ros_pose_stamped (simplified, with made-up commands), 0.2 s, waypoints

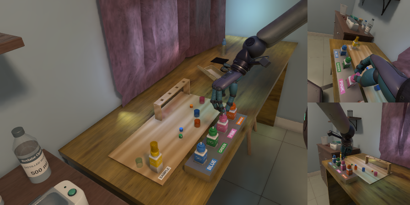R 399 -45 138, -13 22 -97, 65 75 9, 7, tips 15 36 125, 23 56 125, 7 60 125, -10 42 57, -21 41 52. Base. Camera 157 647 635, 54 -65 -54, -81 -59 -9
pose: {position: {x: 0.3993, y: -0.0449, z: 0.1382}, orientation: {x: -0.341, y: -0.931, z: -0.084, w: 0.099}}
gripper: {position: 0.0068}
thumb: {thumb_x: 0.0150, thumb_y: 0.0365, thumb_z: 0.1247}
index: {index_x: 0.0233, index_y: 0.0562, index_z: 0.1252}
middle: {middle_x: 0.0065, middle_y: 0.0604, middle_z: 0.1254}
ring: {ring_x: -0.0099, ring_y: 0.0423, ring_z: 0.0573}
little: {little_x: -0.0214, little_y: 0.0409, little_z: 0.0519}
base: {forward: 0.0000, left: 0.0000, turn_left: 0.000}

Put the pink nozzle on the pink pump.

pose: {position: {x: 0.3993, y: -0.0447, z: 0.1283}, orientation: {x: -0.350, y: -0.927, z: -0.087, w: 0.100}}
gripper: {position: 0.0000}
thumb: {thumb_x: 0.0149, thumb_y: 0.0447, thumb_z: 0.1218}
index: {index_x: 0.0231, index_y: 0.0538, index_z: 0.1244}
middle: {middle_x: 0.0060, middle_y: 0.0538, middle_z: 0.1229}
ring: {ring_x: -0.0100, ring_y: 0.0424, ring_z: 0.0572}
little: {little_x: -0.0214, little_y: 0.0414, little_z: 0.0516}
base: {forward: 0.0004, left: 0.0002, turn_left: 0.000}
